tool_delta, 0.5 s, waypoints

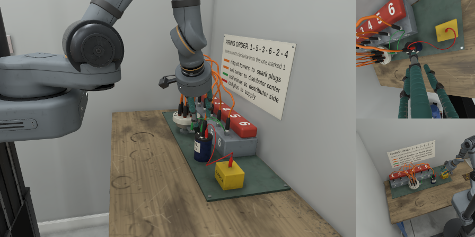R 77 290 765, 17 86 49, 66 27 -70, 50. Base. Camera 515, 1 37 93, 100 -3 0

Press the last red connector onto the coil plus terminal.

R505487472493492502500 B500499500
